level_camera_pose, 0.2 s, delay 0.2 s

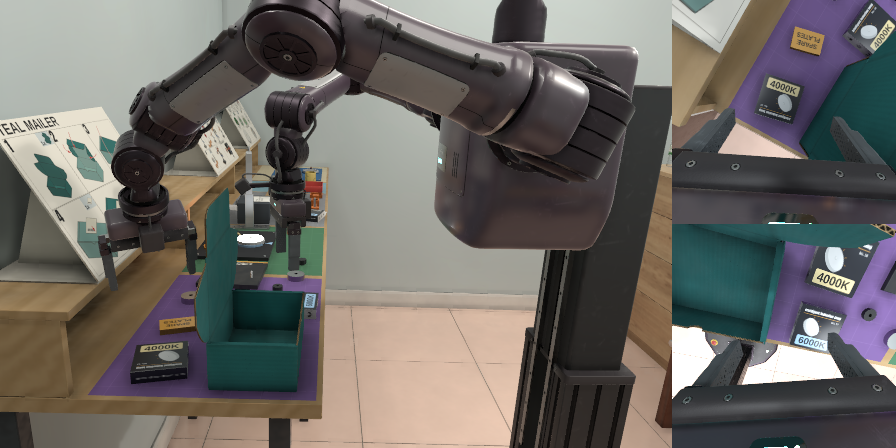R -86 351 986, 0 100 0, -32 0 95, 98. L -285 317 784, -8 94 33, 89 -8 45, 110. Base. Camera 504, 1 28 96, 100 -3 0
R478588497500600500468500595098 L429579446492594533589492545110 B500500500

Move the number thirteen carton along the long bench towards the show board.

L429600446492593536597498526110
